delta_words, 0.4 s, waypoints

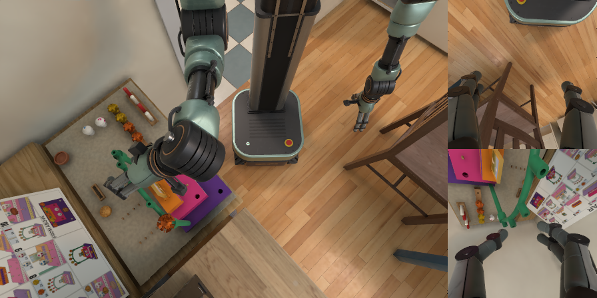R -238 481 108, -74 68 4, -37 -36 -86, 48, tips 0 -33 146, 12 32 147, -12 32 147. L 503 968 457, 12 99 3, 1 -4 100, 126, tips 0 75 145, 12 -74 147, -12 -74 147. Base. Camera 1592, -6 95 30, 100 7 0

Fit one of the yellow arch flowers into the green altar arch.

R left 64 down 20 away 78 tipleft 3 open 1t500500500i500500500m500500500 L right 0 tipaway 0 B500500500
